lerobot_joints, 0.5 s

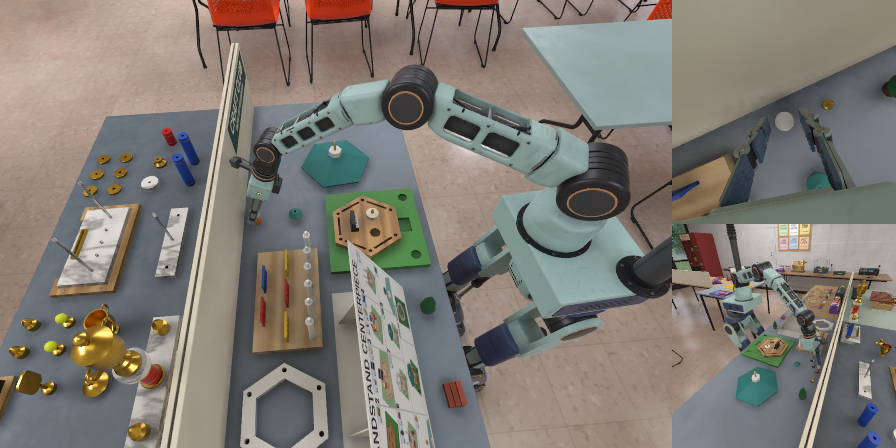R joints 31 70 9 57 -7 34 -11, 706 -311 816, 33 -8 -94, -24 -97 0, 47. Torso joints 391. Base. Camera 539 366 1659, -6 -57 -82, -99 14 -2
{"j1.pos": 30.7, "j2.pos": 69.9, "j3.pos": 9.4, "j4.pos": 56.9, "j5.pos": -6.5, "j6.pos": 34.4, "j7.pos": -10.6, "grip.pos": 34, "t1.pos": 391.1, "forward.pos": 0.0, "left.pos": 0.0, "turn_left.pos": 0.0}

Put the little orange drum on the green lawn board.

{"j1.pos": 30.8, "j2.pos": 71.2, "j3.pos": 9.4, "j4.pos": 56.6, "j5.pos": -6.6, "j6.pos": 33.3, "j7.pos": -10.8, "grip.pos": 18, "t1.pos": 391.1, "forward.pos": 0.0, "left.pos": 0.0, "turn_left.pos": 0.0}
